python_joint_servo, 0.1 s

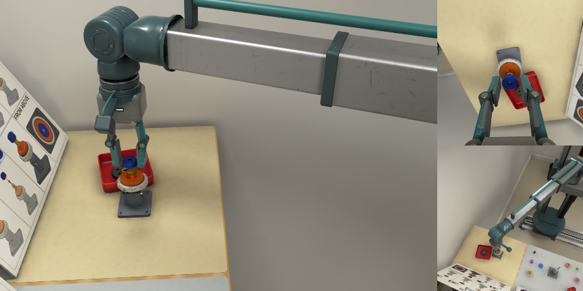R joints 24 91 211 211 0 -91 74, 856 -359 110, 0 0 -100, 99 -14 0, 32. Torso joints 649. Camera 733 430 634, -4 -84 -54, -100 5 -1
arm.servo_j([0.419, 1.591, 0.211, 0.211, -0.001, -1.589, 1.296])
arm.gripper.move(0.032)
torso.move(0.649)

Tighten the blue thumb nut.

arm.servo_j([0.419, 1.591, 0.211, 0.211, 0.000, -1.588, 0.615])
